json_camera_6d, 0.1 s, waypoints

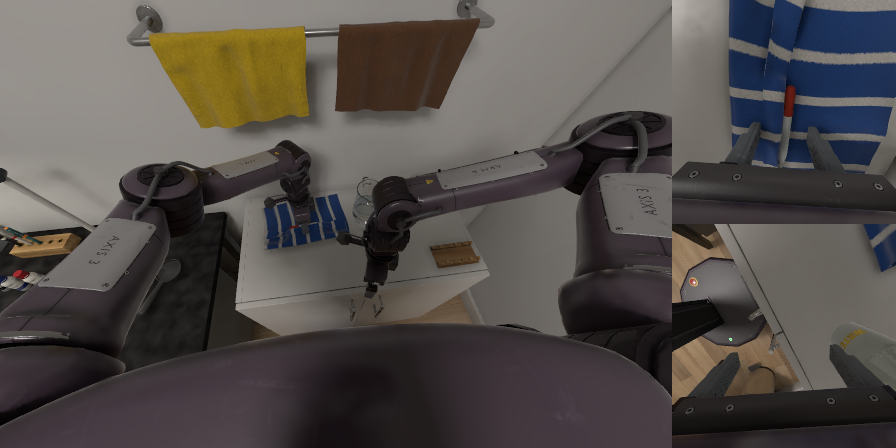R 98 132 606, -1 54 84, 23 -82 53, 110. L -112 -2 787, 0 57 82, -23 -80 55, 56. Base. Camera 1040, 0 -54 -84
{"right": {"position": [0.098, 0.132, 0.606], "rotation": [-0.973, -0.198, 0.121, 0.232, -0.817, 0.529], "gripper": 0.110}, "left": {"position": [-0.112, -0.002, 0.787], "rotation": [-0.973, 0.191, -0.129, -0.230, -0.802, 0.552], "gripper": 0.056}, "base": [0.000, 0.000, 0.000]}

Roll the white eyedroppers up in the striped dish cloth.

{"right": {"position": [0.099, 0.133, 0.606], "rotation": [-0.976, -0.185, 0.116, 0.218, -0.824, 0.523], "gripper": 0.110}, "left": {"position": [-0.114, -0.010, 0.792], "rotation": [-0.974, 0.186, -0.130, -0.227, -0.805, 0.548], "gripper": 0.056}, "base": [0.000, 0.000, 0.000]}
